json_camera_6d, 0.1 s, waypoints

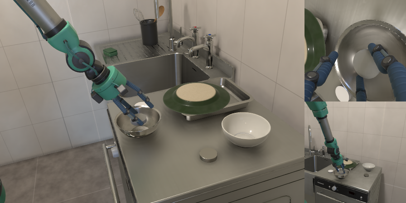R -39 40 972, 60 60 53, -10 72 -69, 69. Camera 1519, -9 -86 -49
{"arm": {"position": [-0.039, 0.040, 0.972], "rotation": [0.794, -0.355, -0.494, -0.105, 0.721, -0.685], "gripper": 0.069}}

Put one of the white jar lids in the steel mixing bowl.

{"arm": {"position": [-0.036, 0.062, 0.984], "rotation": [0.790, -0.352, -0.502, -0.113, 0.721, -0.684], "gripper": 0.068}}
